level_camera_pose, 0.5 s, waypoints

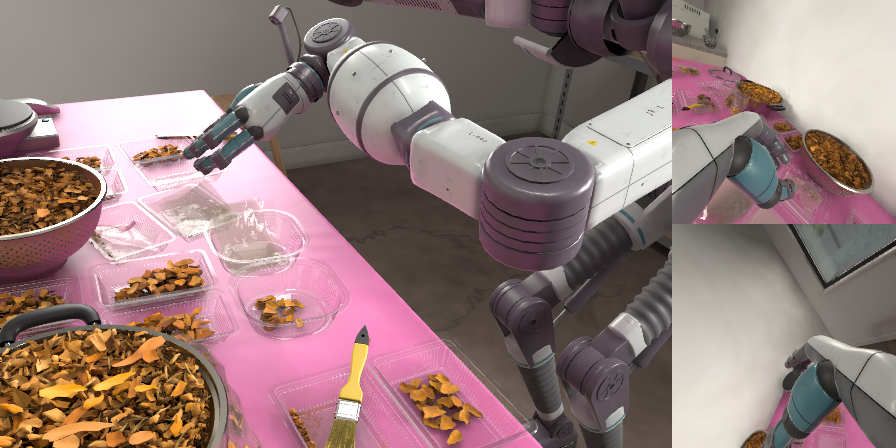R -100 136 1173, -73 36 -58, -62 0 78, 119, tips 21 -14 152, 30 130 154, 6 130 155. L -176 416 958, -80 60 1, 1 0 100, 26, tips 21 -35 153, 29 -81 154, 6 -81 154. Camera 1330, 3 49 87, 100 -5 0
R475534543427536442438500578119t500500500i500500500m500500500 L456604489420560501501500600026t500500500i500500500m500500500

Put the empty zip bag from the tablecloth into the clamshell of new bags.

L456604490420560501501500600028
